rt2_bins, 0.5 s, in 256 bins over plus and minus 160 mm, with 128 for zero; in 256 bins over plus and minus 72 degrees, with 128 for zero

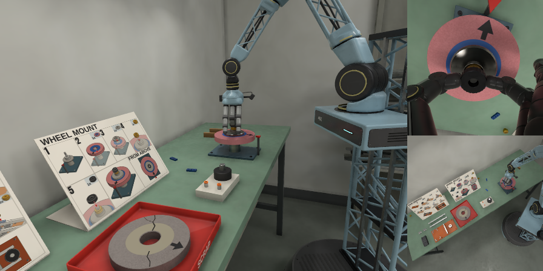R 504 -256 144, -1 0 -100, 21 98 0, 36, tips 0 -33 159, 30 106 171, 0 26 159, -30 106 171. Camera 636 943 439, 2 -96 -27, -100 0 -6

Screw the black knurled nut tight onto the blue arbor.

0 129 126 128 127 127 32 220 128 128 128 128 121 131 128 128 129 128 124 130
